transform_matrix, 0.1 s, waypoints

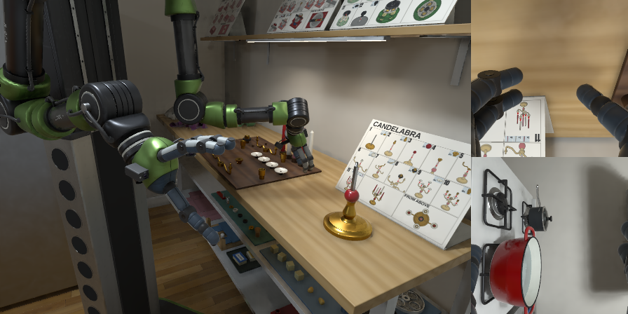R 437 -285 343, 97 -18 -14, 14 -2 99, 126, tips 0 -75 146, 12 74 147, -12 74 147. L 423 434 114, 27 17 -95, -61 80 -3, 51, tips 0 35 145, 12 -33 146, -12 -33 147. Base. Camera 612 -606 535, -38 85 -36, 91 41 0
right matrix: 0.181 0.136 0.974 0.437 0.984 -0.022 -0.180 -0.285 -0.003 0.990 -0.138 0.343; gripper: 0.126; thumb: 0.000 -0.075 0.146; index: 0.012 0.074 0.147; middle: -0.012 0.074 0.147
left matrix: -0.749 -0.605 0.268 0.423 -0.581 0.795 0.173 0.434 -0.318 -0.026 -0.948 0.114; gripper: 0.051; thumb: 0.000 0.035 0.145; index: 0.012 -0.033 0.146; middle: -0.012 -0.033 0.147
base: 0.000 0.000 0.000

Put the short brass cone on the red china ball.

right matrix: 0.181 0.136 0.974 0.437 0.983 -0.022 -0.180 -0.285 -0.003 0.990 -0.138 0.342
left matrix: -0.684 -0.705 0.186 0.368 -0.685 0.709 0.170 0.476 -0.252 -0.011 -0.968 0.103; index: 0.012 -0.032 0.146; middle: -0.012 -0.034 0.147
